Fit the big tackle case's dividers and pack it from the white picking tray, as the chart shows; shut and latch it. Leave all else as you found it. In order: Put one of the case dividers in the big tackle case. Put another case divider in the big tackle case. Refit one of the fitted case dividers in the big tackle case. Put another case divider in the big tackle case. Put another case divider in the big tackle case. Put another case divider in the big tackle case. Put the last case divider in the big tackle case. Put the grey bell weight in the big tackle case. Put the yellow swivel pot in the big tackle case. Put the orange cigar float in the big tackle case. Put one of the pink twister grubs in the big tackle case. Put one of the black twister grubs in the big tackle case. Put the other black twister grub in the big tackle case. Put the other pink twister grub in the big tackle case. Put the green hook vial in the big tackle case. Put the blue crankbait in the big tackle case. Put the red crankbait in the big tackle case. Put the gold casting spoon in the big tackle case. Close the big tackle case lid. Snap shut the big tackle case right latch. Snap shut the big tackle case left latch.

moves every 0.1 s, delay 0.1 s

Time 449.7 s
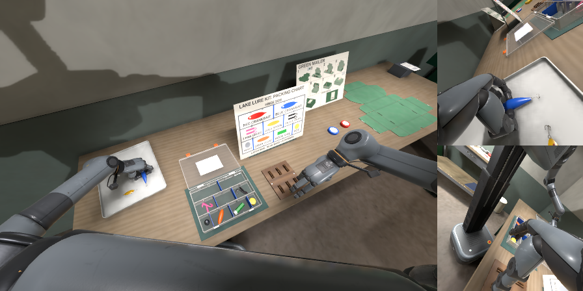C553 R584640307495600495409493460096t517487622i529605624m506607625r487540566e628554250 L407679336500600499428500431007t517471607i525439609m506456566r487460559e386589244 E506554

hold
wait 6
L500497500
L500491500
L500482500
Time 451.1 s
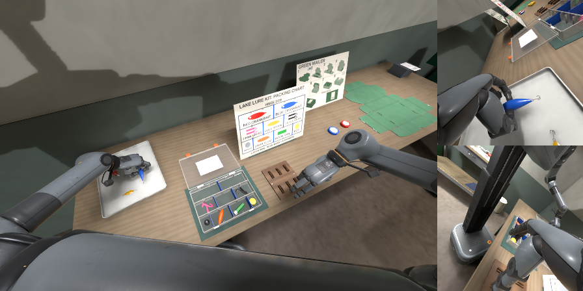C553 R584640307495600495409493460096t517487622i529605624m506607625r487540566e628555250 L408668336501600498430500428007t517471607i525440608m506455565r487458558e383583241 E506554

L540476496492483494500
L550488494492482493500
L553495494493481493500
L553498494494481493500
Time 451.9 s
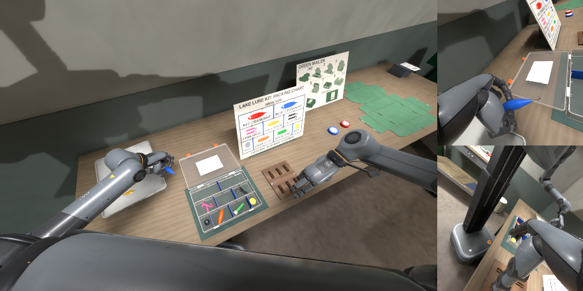C553 R584640307495600495409494459096t517487622i529605624m506607625r487540566e628554250 L447656332525596485474492404006t516471607i525441608m506455565r487458558e393596234 E506554

L553499493496481491500
L552500492497481491500
L553501492498482491500t501497499i500503500
L553501492499482491500
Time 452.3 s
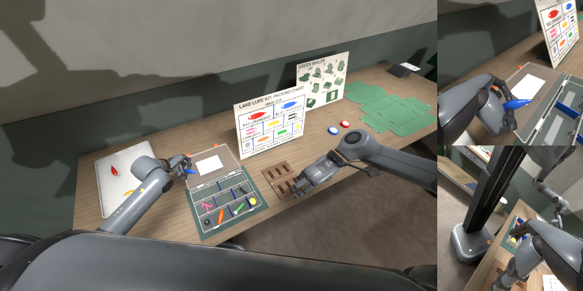C553 R584640307495600495409494459096t517487622i529605624m506607625r487540566e628554250 L470656328542590489500488401004t517469607i525443607m506455565r487458558e411609228 E506554

L553500492499481490500t501497500
L551500492499482490500i500503499e543507486
L551500493500482491500t501496500e527504494
L546501493501484492500t501496499i500504499e520502498
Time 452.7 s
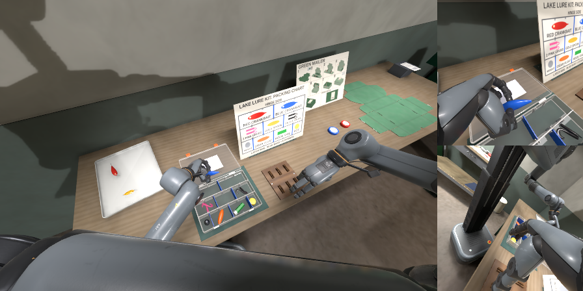C553 R584640307495600495409494459096t517487622i529605624m506607625r487540566e627554250 L493656326555583500525484404003t517469607i525443608m506455565r487458558e433616221 E506554

L541502494502486492500e517502500
L533506495501491495500e510502504
L525510496501495497500e503503508
L512511498e497502509
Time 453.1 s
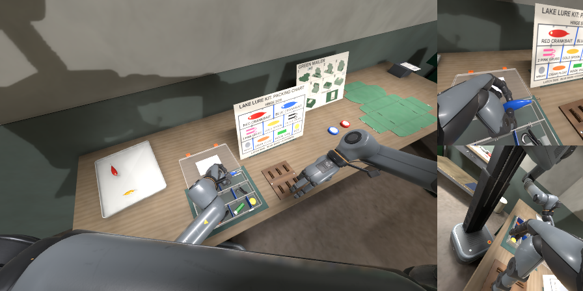C553 R584640307495600495409494459096t517487622i529605624m506607625r487540566e628555250 L512657323562577513542482411003t517469608i525443609m506455565r487458558e440617221 E506554

L503511499e492502507
L499508500e491501507
L499506500e492501507
Le495500504
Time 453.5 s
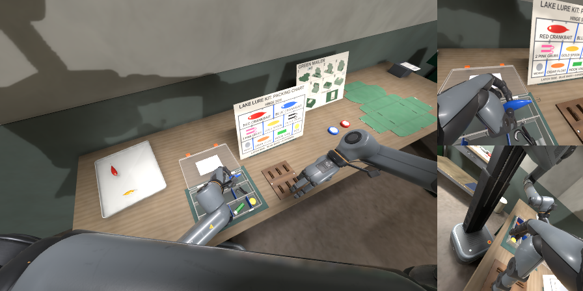C553 R584640307495600495409493460096t517487622i529605624m506607625r487540566e628554250 L515661323563577515543482411003t517469608i525443609m506455565r487458558e438617225 E506554

hold
hold
hold
L499500500
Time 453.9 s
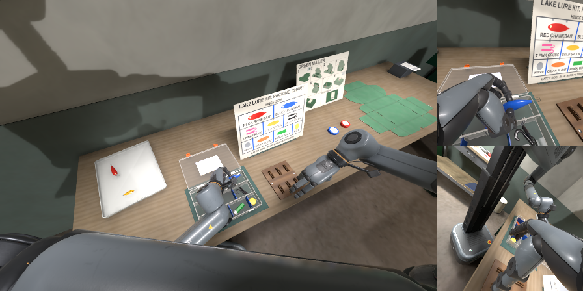C553 R584640307495600495409493460096t517487622i529605624m506607625r487540566e628555250 L515662323563577515543482411003t517469608i525443609m506455565r487458558e437617226 E506554

hold
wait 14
Lt500496499i500504497
hold
L500501500
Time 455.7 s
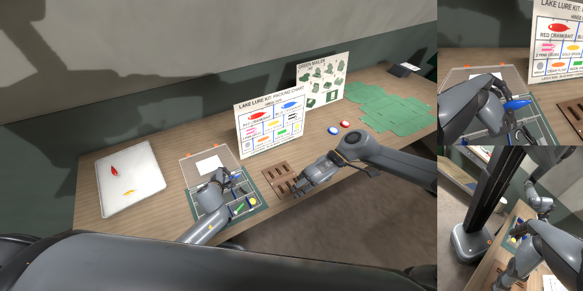C553 R584640307495600495409493460096t517487622i529605624m506607625r487540566e628555250 L515662323563577515543482411003t517469608i525444608m506455565r487458558e437617226 E506554

L499506500e495501505
L498511500e489501510
L498512500e490500509
L498511500t501497499i500504498e496500504
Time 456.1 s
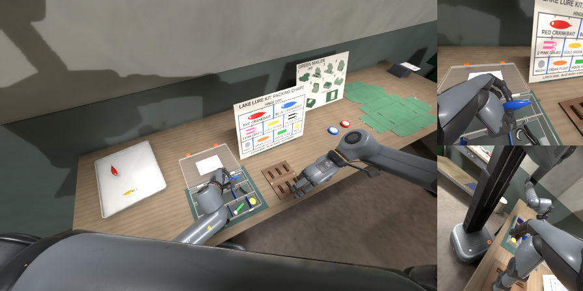C553 R584640307495600495409493460096t517487622i529605624m506607625r487540566e628554250 L514665323562577515543482411003t516469608i525444608m506455565r487458558e435618228 E506554

L499506500t500499499i500502499e499500501
Lt500501500i500499500
Lt500501500
Lt500502500i500498500
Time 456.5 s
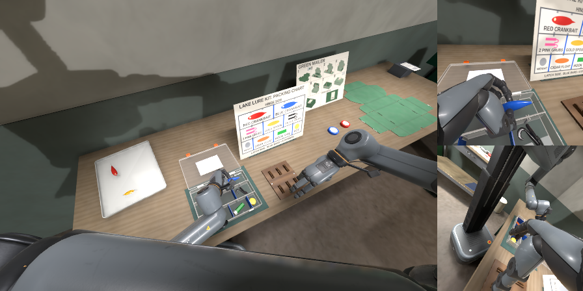C553 R584640307495600495409493460096t517487622i529605624m506607625r487540566e628554250 L514667323563577515543482411004t516470608i525443608m506455565r487458558e434618229 E506554

Lt500502500i500497500
Lt500504500i500495500m500500501
Lt501509501i501489500m500501505r500501504
Lt501506501m500501507r500501505
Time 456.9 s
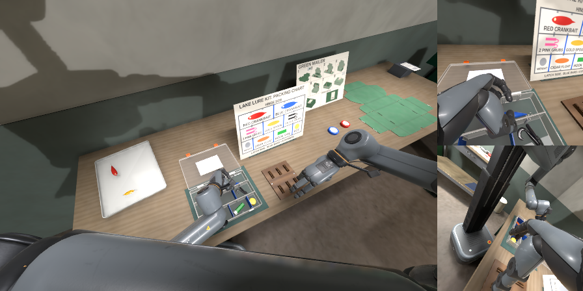C553 R584640307495600495409493460096t517487622i529605624m506607625r487540566e628554250 L514667323563577515543482411010t516473608i525438608m506455565r487458558e434618229 E506554

Lt501503500m500501507r500501505
Lm500500505r500501505
hold
hold
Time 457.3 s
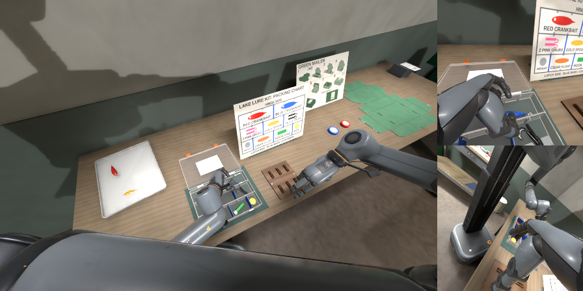C553 R584640307495600495409493460096t517487622i529605624m506607625r487540566e628555250 L514667323563577515543482411018t517478608i526430608m506456574r487460565e434618229 E506554

Lm500500501r500500501
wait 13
L500495500
L499488500
L494479500
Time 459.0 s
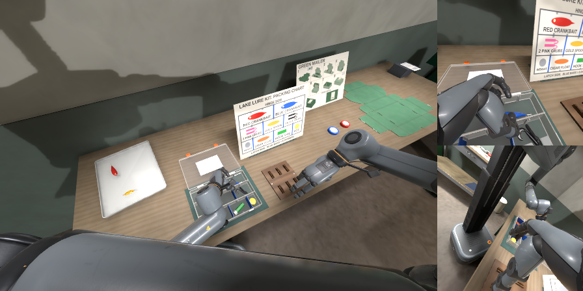C553 R584640307495600495409493460096t517487622i529605624m506607625r487540566e628555250 L514666323563577515543482411018t517478608i526430608m506456575r487460566e434618229 E506554

L486473501
L471477504499501500500e475494500
L458485506498504501500t500501500i500498501e462490505
L450494509496509503500e450485513
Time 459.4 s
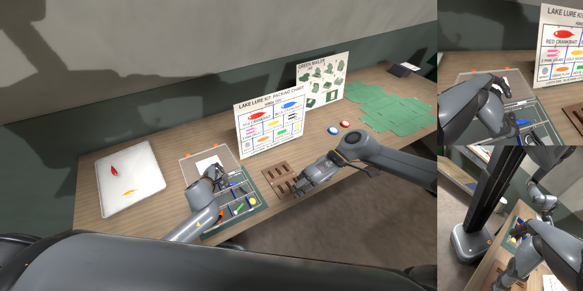C553 R584640307495600495409493460096t517487622i529605624m506607625r487540566e627555250 L505656324563577513542481411018t517478608i526430608m506456575r487460566e428616228 E506554

L447498510495514504500e443478522
L447499510494516505500e441471527
L448500509494517505500e444464529
L449500509494516506500
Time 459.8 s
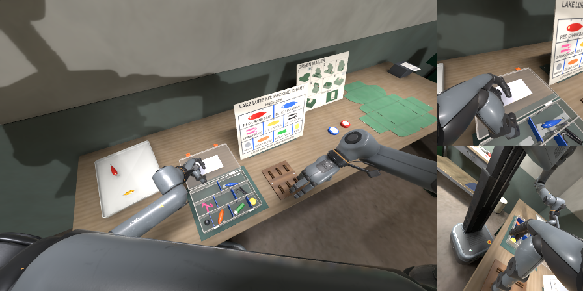C553 R585640307495600495409493460096t517487622i529605624m506607625r487540566e628554250 L482656327559581495525477406020t517479608i526428609m506456575r487460566e405607236 E506554

L449499509495515506500
L448499509495515507500
L448500509496514507500
L448500509497513507500
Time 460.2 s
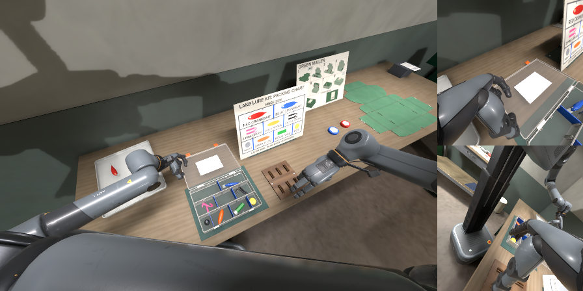C553 R584640307495600495409493460096t517487622i529605624m506607625r487540566e628554250 L459656331547585477506471404020t517479608i526428609m506456575r487460566e386589246 E506554

L448500508498513507500
L448500508500513508500
L449500507501512508500
L449500507503512507500
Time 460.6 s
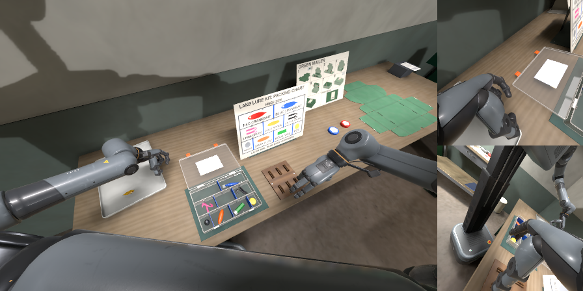C553 R584640307495600495409493460096t517487622i529605624m506607625r487540566e628554250 L436656334533589469491470405020t517479608i526428609m506456575r487460566e378571253 E506554

L449500507504512507500
L448501507505512507500
L448500507506511507500
L448500506507511506500
